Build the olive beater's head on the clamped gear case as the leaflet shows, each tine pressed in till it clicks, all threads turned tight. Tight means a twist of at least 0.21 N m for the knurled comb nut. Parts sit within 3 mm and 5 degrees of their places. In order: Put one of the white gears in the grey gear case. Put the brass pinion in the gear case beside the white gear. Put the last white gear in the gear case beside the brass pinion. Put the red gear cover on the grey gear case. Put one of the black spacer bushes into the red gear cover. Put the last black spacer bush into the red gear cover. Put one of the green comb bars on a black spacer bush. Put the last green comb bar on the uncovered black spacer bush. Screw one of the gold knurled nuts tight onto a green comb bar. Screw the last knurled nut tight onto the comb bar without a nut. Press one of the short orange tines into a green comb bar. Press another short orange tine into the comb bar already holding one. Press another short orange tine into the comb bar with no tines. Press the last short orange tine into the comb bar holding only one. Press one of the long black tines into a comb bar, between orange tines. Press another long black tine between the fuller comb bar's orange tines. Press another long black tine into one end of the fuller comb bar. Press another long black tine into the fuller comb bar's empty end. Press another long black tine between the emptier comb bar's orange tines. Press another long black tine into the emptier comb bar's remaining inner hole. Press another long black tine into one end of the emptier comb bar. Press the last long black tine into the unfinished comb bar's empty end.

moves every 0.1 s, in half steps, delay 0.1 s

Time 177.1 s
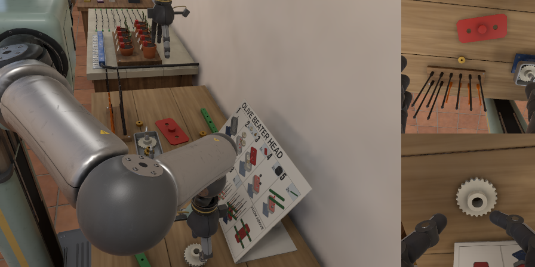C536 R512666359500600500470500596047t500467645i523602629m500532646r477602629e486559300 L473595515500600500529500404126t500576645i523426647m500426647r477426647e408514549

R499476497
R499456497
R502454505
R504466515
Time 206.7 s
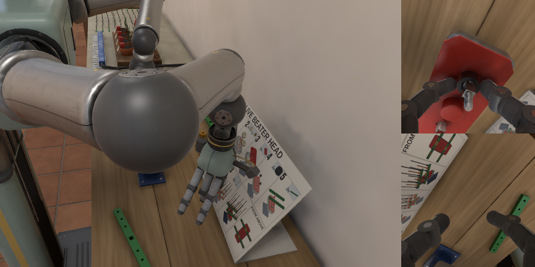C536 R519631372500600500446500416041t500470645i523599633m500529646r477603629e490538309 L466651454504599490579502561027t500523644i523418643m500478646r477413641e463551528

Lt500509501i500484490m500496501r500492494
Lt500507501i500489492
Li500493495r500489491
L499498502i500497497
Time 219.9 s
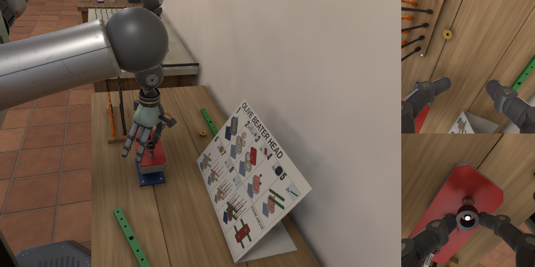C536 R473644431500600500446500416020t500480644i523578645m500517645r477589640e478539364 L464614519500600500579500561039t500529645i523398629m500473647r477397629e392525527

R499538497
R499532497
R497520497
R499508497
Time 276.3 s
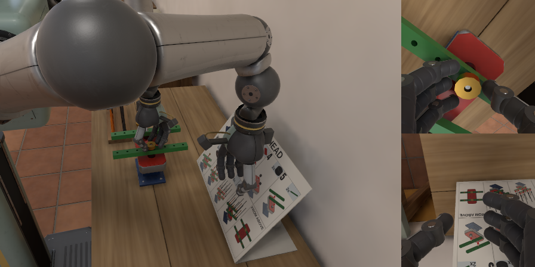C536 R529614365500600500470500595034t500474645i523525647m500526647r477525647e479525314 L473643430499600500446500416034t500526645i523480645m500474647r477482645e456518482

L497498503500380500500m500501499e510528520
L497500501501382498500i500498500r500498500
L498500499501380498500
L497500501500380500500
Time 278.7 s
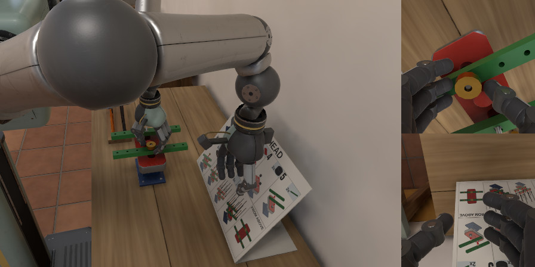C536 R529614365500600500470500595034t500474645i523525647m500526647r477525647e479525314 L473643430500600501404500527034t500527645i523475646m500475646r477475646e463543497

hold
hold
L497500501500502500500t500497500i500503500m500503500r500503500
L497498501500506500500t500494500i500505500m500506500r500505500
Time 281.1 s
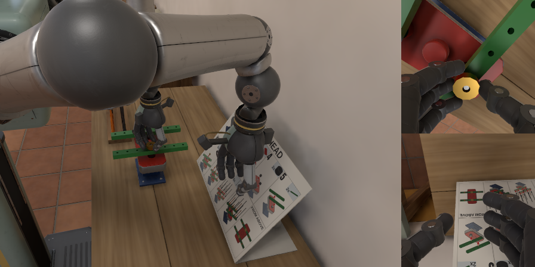C536 R529614365500600500470500595034t500474645i523525647m500526647r477525647e479524313 L473644430499600500568500427023t500519644i523487644m500478647r477487645e457520484

L497496503500620500500
L497498503500620500500e487476470
L497498503500618500500i500501500
L498496504500618500500e494492489
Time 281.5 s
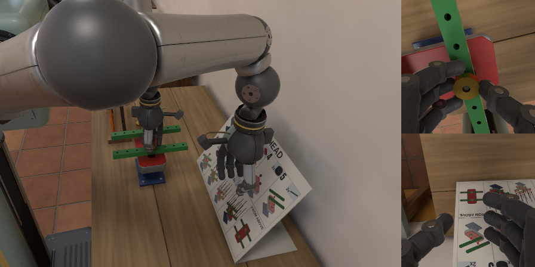C536 R529614365500600500470500595034t500474645i523525647m500526647r477525647e479524314 L472644430499600500474500403023t500519644i523488644m500479647r477488645e454513476

L498496504498618499500
L500498504498618499500e501500503
L500496504500618500500
L501496503500612500500
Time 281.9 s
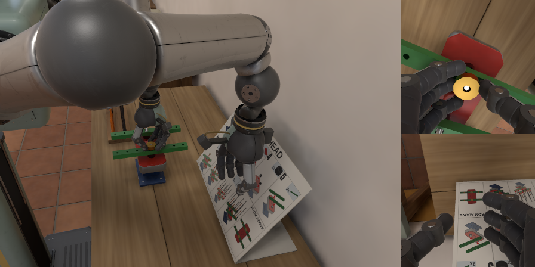C536 R529613365500600500470500595034t500474645i523525647m500526647r477525647e479524314 L472644430500600500414500449023t500519644i523488644m500479647r477488645e453513476

L501496503500570500500
L502496501500526500500
hold
L501496503499500497500
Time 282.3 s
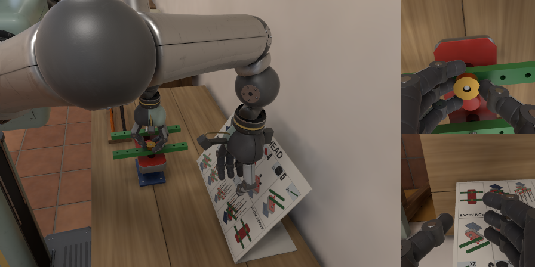C536 R529614365500600500470500595034t500474645i523525647m500526647r477525647e479524314 L472644430499600501401499490023t500520644i523488644m500479647r477488645e452511473

hold
hold
L502496501500496500500t500492498m500508498
L502496501500492500500t500497499m500503499
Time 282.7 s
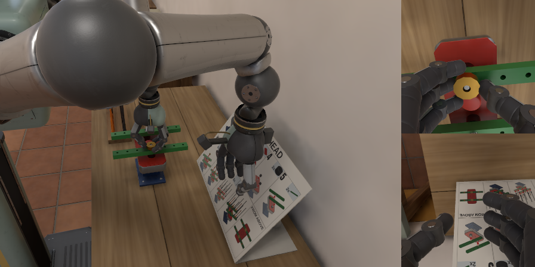C536 R529614365500600500470500595034t500474645i523525647m500526647r477525647e479524314 L472644430500600500400500490023t500520644i523488644m500479647r477488645e452511473

L502496501500488500500t500501500m500499500
L502498501500478500500i500499500r500499500
L499498502501440498500i500498500m500499500r500498500e518530537
L497498501501402498500t500500499m500498500
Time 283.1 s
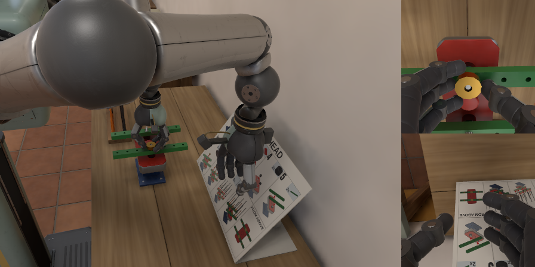C536 R529614365500600500470500595034t500474645i523525647m500526647r477525647e479524314 L472644430499600501403500476027t500523645i523488644m500478647r477488645e452511473

L499500502500382500500t500502499i500496500m500496500r500496500
L499500502500380500500t500505500i500491501m500495500r500491501
L497498501501382498500t500505500i500490502m500497500r500490502
L496498500501382498500t500505501m500500499
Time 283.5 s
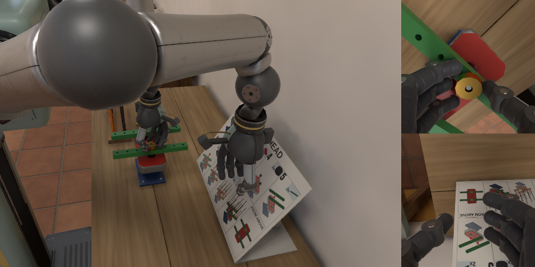C536 R529614365500600500470500595034t500474645i523525647m500526647r477525647e479525314 L473644430499600500455500411033t500525644i523482645m500474647r477482645e457519483

L496498500500380500500t500501500i500495501r500495501e511528523
L497500501500380500500
L499500502501380498500t500499500i500498500r500498500
L497500501501382498500e510530518
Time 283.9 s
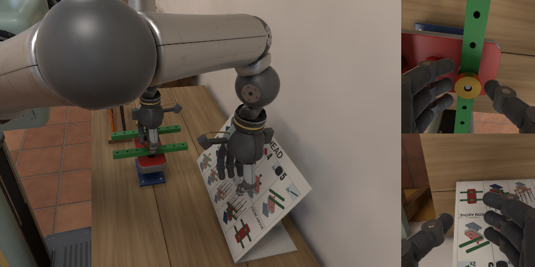C536 R529614365500600500470500595034t500474645i523525647m500526647r477525647e479524313 L473644430499600500542500409035t500527645i523476646m500475646r477476646e459525488

L497498501500382500500
L497498501500380500500e507526514
L497500501500382500500
L497500503500380500500e505520509
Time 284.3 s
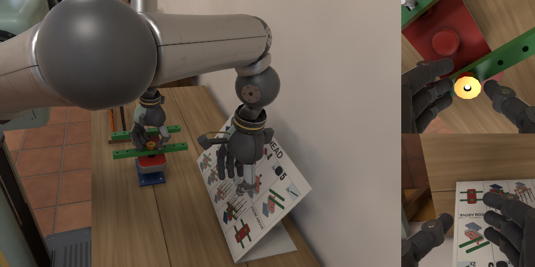C536 R529614365500600500470500595034t500474645i523525647m500526647r477525647e479525313 L473644430500600500597500475034t500527645i523475646m500475646r477475646e461531492

L497498501500380500500
L497498501501382498500e505518504
L496500500500380500500
L497498501500380500500
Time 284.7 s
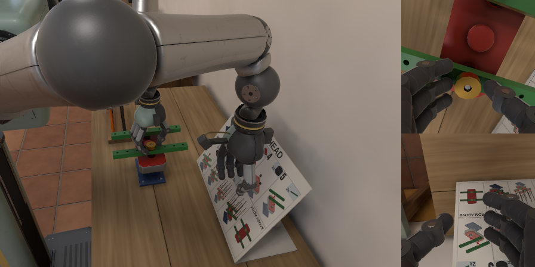C536 R529614365500600500470500595034t500474645i523525647m500526647r477525647e479525313 L473644430501600500580500560034t500527645i523475646m500475646r477475646e462536494

L497498503500380500500e505526509
L497500503500380500500
L497500501500380500500e504522506
L497498501500380500500e502510501
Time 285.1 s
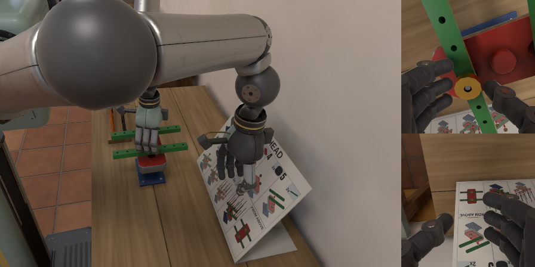C536 R529614365500600500470500595034t500474645i523525647m500526647r477525647e479525313 L472644430500600500502500600034t500527645i523475646m500475646r477475646e463541497

L497498501501382498500e500488491
L497498501501382498500e500492496
L497498501500380500500
L497500501500388500500
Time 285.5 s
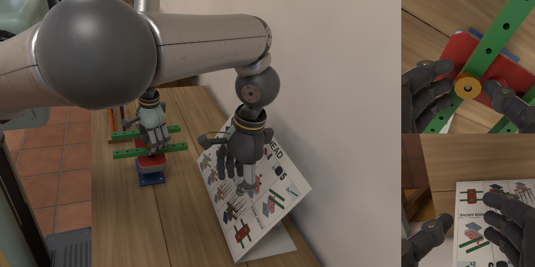C536 R529614365500600500470500595034t500474645i523525647m500526647r477525647e479525313 L472644430500600500417500556034t500527645i523475646m500475646r477475646e463543497

L499500502500430500500
L497498501500476500500
L497498501500496500500
Le500496496
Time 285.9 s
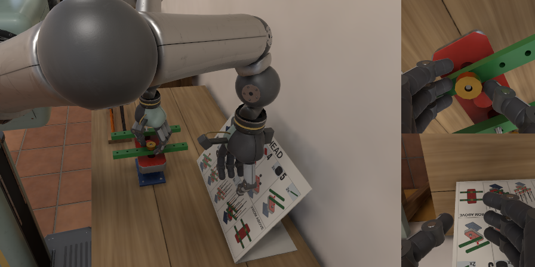C536 R529614365500600500470500595034t500474645i523525647m500526647r477525647e479525314 L473644430500600500404500527034t500527645i523475646m500475646r477475646e463545498

hold
hold
L497498501500504500500t500498500i500501500m500501500r500501500
L497498501500506500500t500495500i500505500m500504500r500504500
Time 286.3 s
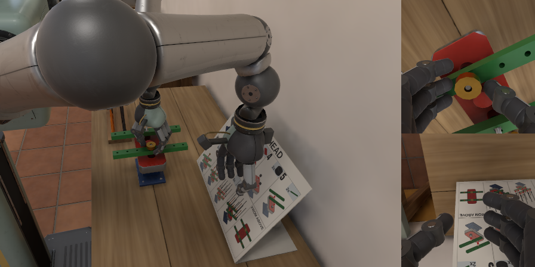C536 R529614365500600500470500595034t500474645i523525647m500526647r477525647e479525313 L473644430500600501404500528034t500527645i523475646m500475646r477475646e463545497

L497498501498510499500i500504500m500508500
L497498501498520499500t500495500i500504500m500504500r500504500
L497498501500554500500t500500501i500504500m500501500r500504500
L497498501500588500500t500501500i500504500m500499500r500504500e498478490
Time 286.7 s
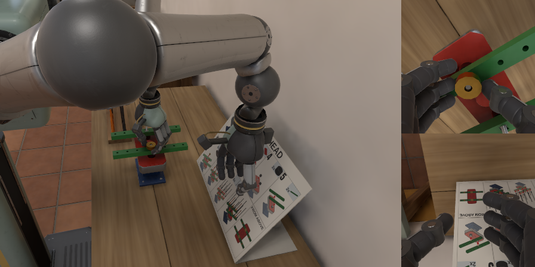C536 R529614365500600500470500595034t500474645i523525647m500526647r477525647e479525313 L473644430500600500409500540027t500523645i523479646m500478647r477479646e463544498

L497500501500604500500t500501500i500504500r500504500
L497498501500608500500t500496499i500501500m500502500r500501500
L497498501500608500500t500491497i500501499m500504499r500502499e495476491
L499498502500608500500t500486495i500503498m500507498r500503498
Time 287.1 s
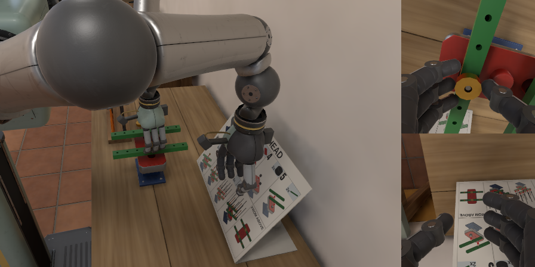C536 R529614365500600500470500595034t500474645i523525647m500526647r477525647e479524313 L473644430500600500464500593028t500523645i523483646m500478647r477482646e463540496

L497498501500608500500t500486495i500504498m500508498r500504498
L498498499497610501500m500508498e494474489
L496498498499610502500t500489497r500502500
L496498498500608500500m500509498
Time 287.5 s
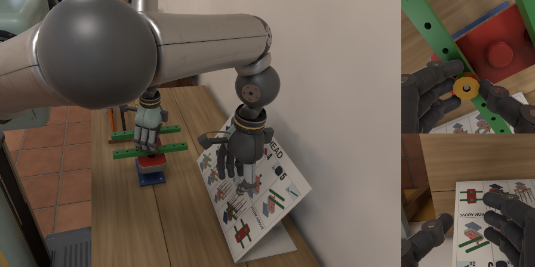C536 R529614365500600500470500595034t500474645i523525647m500526647r477525647e479525313 L473644430500600500543500590023t500519644i523486644m500478647r477486644e461534493

L496498498500608500500i500501500r500501500
L494498499500608500500i500502500m500510497r500501500e494476484
L494498499500608500500t500489496r500502500
L496498500499602502500m500511497e492474483
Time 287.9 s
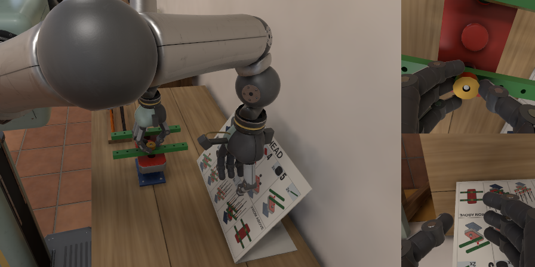C536 R529614365500600500470500595034t500474645i523525647m500526647r477525647e479525313 L473644430500600500595500531023t500519645i523487644m500478647r477487645e460529490

L496498500499564502500
hold
Li500501500
hold
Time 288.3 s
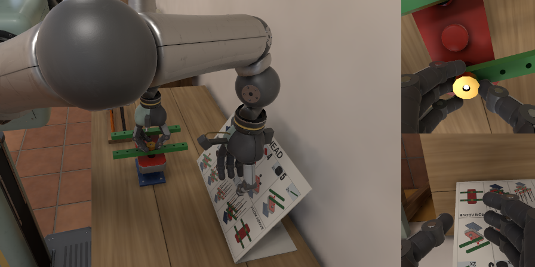C536 R529614365500600500470500595034t500474645i523525647m500526647r477525647e479525313 L473644430500600500600500493023t500519644i523488644m500478647r477488645e459525488

L495498502500500500500t500485495i500502500m500513496r500502499
L495498502500502500500t500475488i500508497m500519493r500508497
L495498502500504500500t500468482i500512495m500524491r500512495
L493498501
L490498502500504500500t500469483i500507497m500527490r500507497
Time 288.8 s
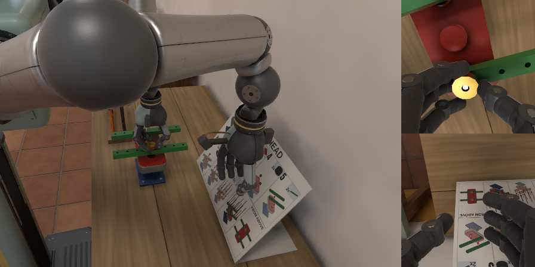C536 R529614365500600500470500595034t500474645i523525647m500526647r477525647e479525313 L473644430500600500600500491021t500517644i523495642m500478647r477494642e459525488

L490496502500506500500i500503499m500528489
L490496502500512500500
L488498501500534500500
L490498502500558500500
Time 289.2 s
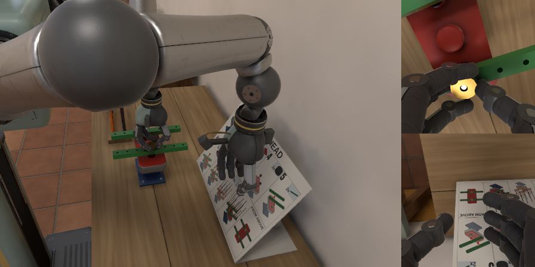C536 R530614365500600500470500595034t500474645i523525647m500526647r477525647e479525313 L474644430500600500599500486021t500515644i523501639m500477647r477501640e459525488

L489496504500568500500
L489496504500570500500e493480486
L491498505500572500500e492480483
L490496507500568500500e493484486
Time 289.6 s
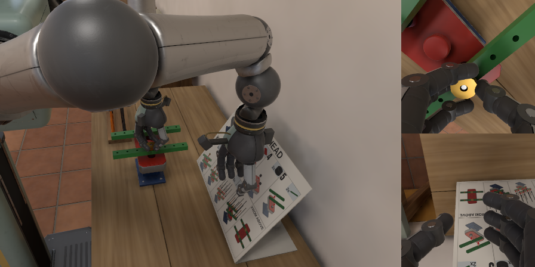C536 R530614365500600500470500595034t500474645i523525647m500526647r477525647e479524313 L473644429500600500577500437021t500515644i523501639m500477647r477501640e457521484

L492496507500542500500e496492494
hold
Lt500471484m500530488
hold
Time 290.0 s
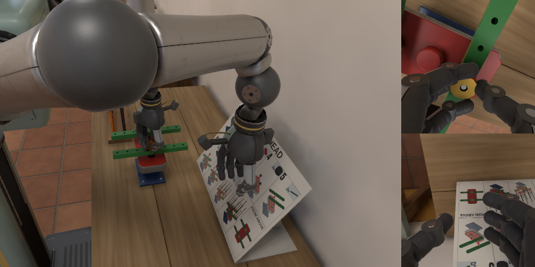C536 R529614365500600500470500595034t500474645i523525647m500526647r477525647e479524313 L473644429499600500559500419021t500515644i523501639m500477647r477501640e457519483

L492496507500506500500
L492496507500536500500
L494496508500570500500
L494496508501586498500e490480480
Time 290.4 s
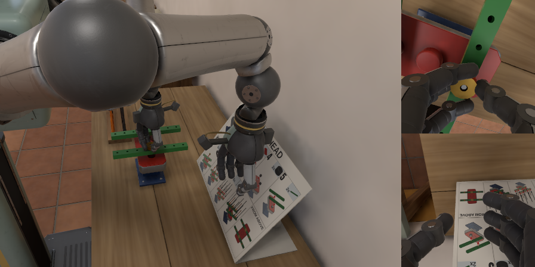C536 R529614365500600500470500595034t500474645i523525647m500526647r477525647e479524314 L473644429499600499549500413021t500515644i523501639m500477647r477501640e457519482

L496496509501590498500e489478477
L496496509500588500500e496494494
L498496510500582500500e500502504
L500496509500552500500
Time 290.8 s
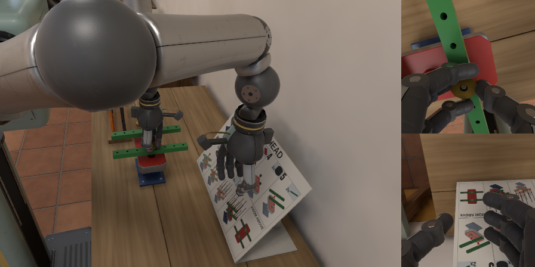C536 R529614365500600500470500595034t500474645i523525647m500526647r477525647e479524314 L472644429499600500486500401021t500515644i523501639m500477647r477501640e455516478

L500496509501520498500
hold
L502496510
L502496510500504500500
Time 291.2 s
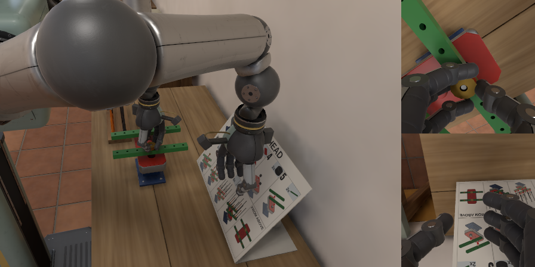C536 R529614365500600500470500595034t500474645i523525647m500526647r477525647e479525314 L472644429500600500462500407021t500515644i523501639m500477647r477501640e455516478

L502496510500528500500
L502496510500554500500e504506511
L502496510498568499500e504506511
L503496508498570499500t500472484m500530487
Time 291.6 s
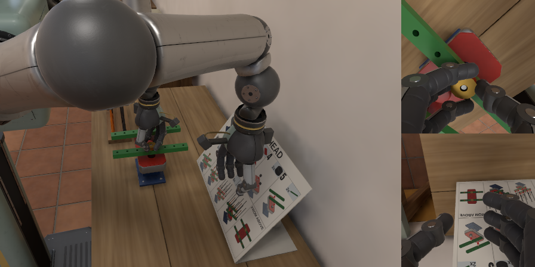C536 R529614365500600500470500595034t500474645i523525647m500526647r477525647e479525314 L472644429499600501444500417021t500515644i523501639m500477647r477501640e455516478

L506496507501570498500
L506496507501566498500
L506496507500542500500
L506496505
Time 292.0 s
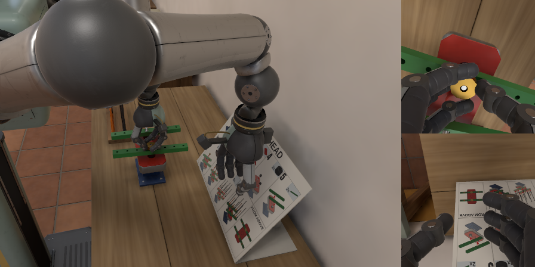C536 R529614365500600500470500595034t500474645i523525647m500526647r477525647e479524314 L471644430499600501410500456021t500515644i523501639m500477647r477501640e454514476

L506496505499502497500
L506496505499500497500
hold
L506496505500506500500
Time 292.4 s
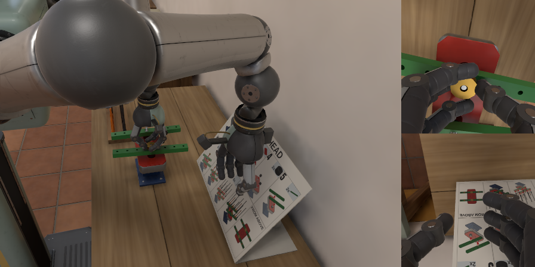C536 R529614365500600500470500595034t500474645i523525647m500526647r477525647e479524314 L471644430500600500407500462021t500515644i523501639m500477647r477501640e454514476

L507496503500542500500
L507496503499572497500
L506496505499556497500
Lt500472485m500531486
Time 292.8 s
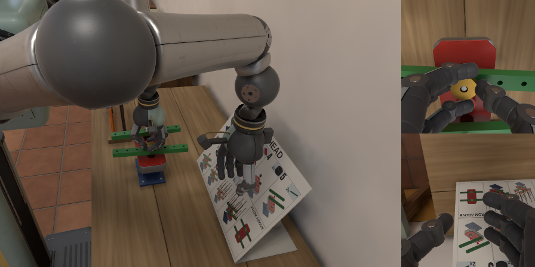C536 R529614365500600500470500595034t500474645i523525647m500526647r477525647e479524314 L471644430500600500401500489021t500515644i523501639m500476647r477501640e453512474

L507496503500504500500
hold
hold
L497498501500500500500
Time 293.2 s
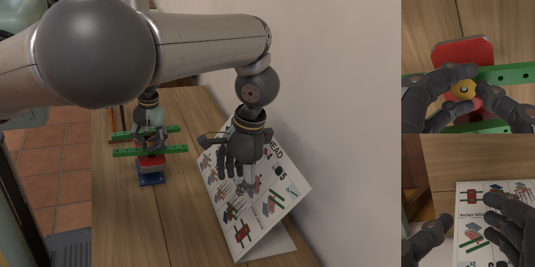C536 R529614365500600500470500595034t500474645i523525647m500526647r477525647e479524314 L471644430499600500400499499021t500516644i523501639m500476647r477501640e453512474

hold
hold
Lt500473486i500501500m500534486r500501500
L497498501
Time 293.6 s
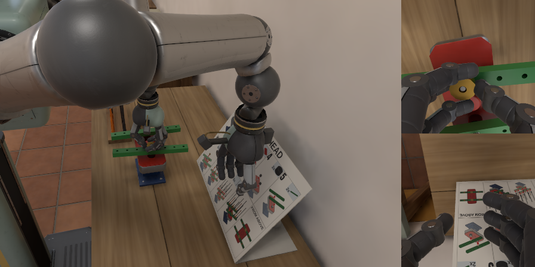C536 R529614365500600500470500595034t500474645i523525647m500526647r477525647e479524314 L471644430499600501400499499021t500514644i523501639m500475647r477501640e453512474

hold
hold
hold
L497498501500500500500
hold
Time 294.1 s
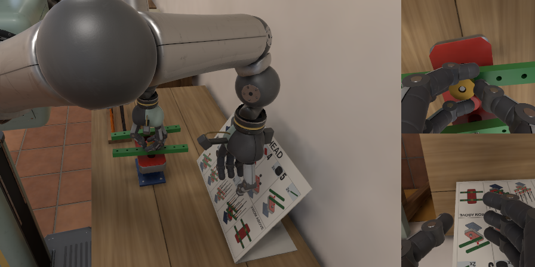C536 R529614365500600500470500595034t500474645i523525647m500526647r477525647e479524314 L471644430500600501400500498021t500514644i523502639m500475647r477502640e453512474

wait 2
Lt500475486m500535484
L501498503t500485493m500521493
L507496503t500499500m500502500
L511496505t500501500i500499500m500499500r500499500
L509496504
